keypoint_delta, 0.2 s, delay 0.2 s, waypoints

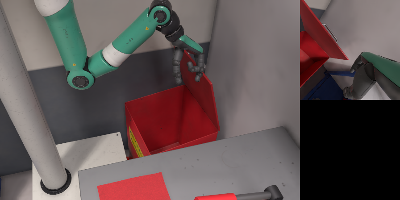R 139 772 836, 0 88 -48, 92 19 35, 36, tips 22 19 154, 22 97 155, 9 54 92. Camera 1765, 0 73 68, 100 0 0

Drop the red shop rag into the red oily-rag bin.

R458501411508500501500496496t500500500i500499500m500500500
